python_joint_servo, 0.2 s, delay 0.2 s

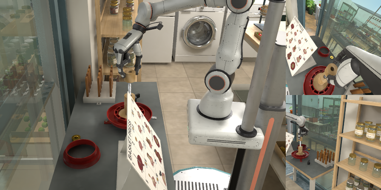R joints 20 -11 121 20 74 -92, 473 10 281, -11 13 -99, 79 62 0, 27, tips 22 34 176, 22 100 178, 9 64 89, -14 60 80, -31 59 72. Torso joints 493. Base. Camera 306 1253 870, 7 -87 -49, -100 -10 2
arm.servo_j([0.342, -0.195, 2.114, 0.355, 1.284, -1.608])
arm.gripper.move(0.027)
arm.move_thumb(0.022, 0.034, 0.176)
arm.move_index(0.022, 0.100, 0.178)
arm.move_middle(0.009, 0.064, 0.089)
arm.move_ring(-0.014, 0.060, 0.080)
arm.move_little(-0.031, 0.059, 0.072)
torso.move(0.493)
base.move(0.000, 0.000, 0.000)

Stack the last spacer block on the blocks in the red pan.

arm.servo_j([0.344, -0.169, 2.160, 0.405, 1.220, -1.643])
arm.gripper.move(0.012)
arm.move_thumb(0.023, 0.051, 0.172)
arm.move_index(0.024, 0.084, 0.174)
arm.move_middle(0.009, 0.063, 0.089)
arm.move_ring(-0.015, 0.061, 0.080)
arm.move_little(-0.030, 0.059, 0.072)
